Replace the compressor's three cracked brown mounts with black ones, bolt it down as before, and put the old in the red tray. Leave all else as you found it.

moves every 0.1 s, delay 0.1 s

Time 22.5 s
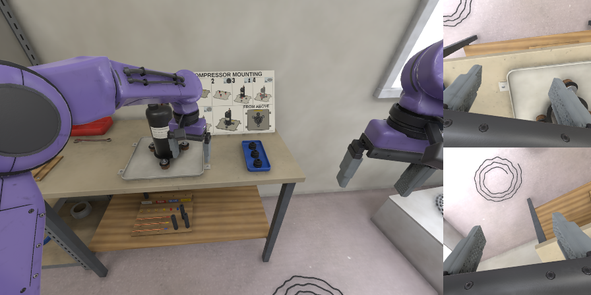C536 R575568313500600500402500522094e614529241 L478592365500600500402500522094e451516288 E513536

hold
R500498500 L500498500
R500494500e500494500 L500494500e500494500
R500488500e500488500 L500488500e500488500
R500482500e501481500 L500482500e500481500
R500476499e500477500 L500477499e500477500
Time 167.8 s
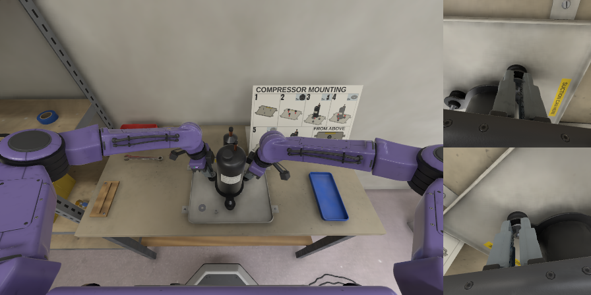C551 R529658342479597511454500411013e608575296 L490658344523597495516501599012e411573305 E500552

hold
hold
hold
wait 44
R500500500500500500513 L501500500500501500514
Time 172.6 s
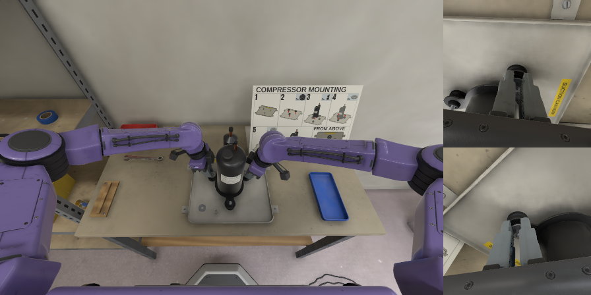C551 R529658342479597511454500411013e608575296 L490658344523597495516501599012e411573305 E500552

hold
hold
hold
R500496500 L500497499500499500500
R501488499500501500500 L499489498500497500500
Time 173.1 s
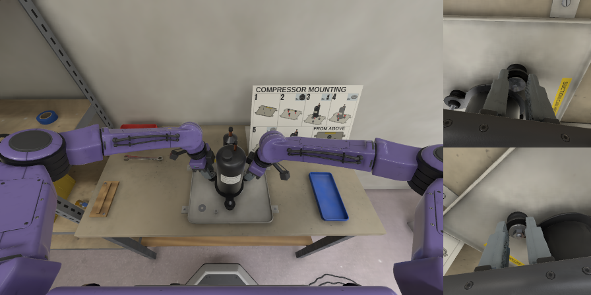C551 R529658342479597511454500411026e608574296 L490658344523597495516501599026e411573305 E500552

R506479496499504500500 L499484493498490502514
R515472491496512499500 L497488483495476504500
R524468484494520498500 L496495474493463506500e498480498
R533463479492528497500 L495500469493456508500e500478498
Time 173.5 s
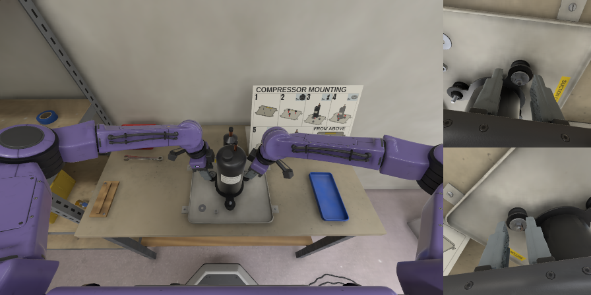C551 R532650340480597511446498416026e613569292 L490653340521598496497505600040e410567304 E500552

R539459474491533496540 L495502468493454508500e504477499
R542456473490536495500 L495503468494453508500e508477500
R543456472491536494500 L495503468495453508500e509478500
R543457473491536494500 L495503468495453507500
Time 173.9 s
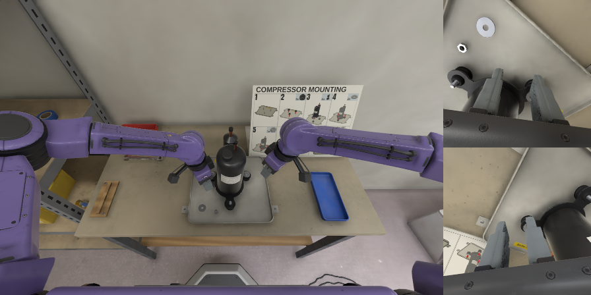C551 R546635331488599507416494445026e622560281 L488654328513599498441509580040e412558304 E500552

R540460474493534494500 L494502469496453507500
R535464477494530495500e516494469 L494502469497453507500e517474499
R529470481495525495500e512498475 L495502470499455507500e518478500
R522478486496519496500 L496503474500461505500
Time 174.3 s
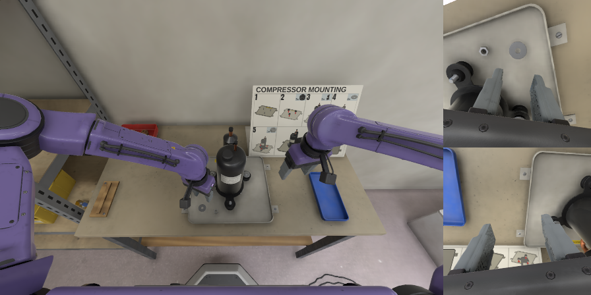C551 R560620322496600503401497484066e629558268 L486655317505600500405505532040e418549304 E500552

R515486491497513497500 L496502481500471504500
R507493496 L497501490499484502500
hold
L500500500
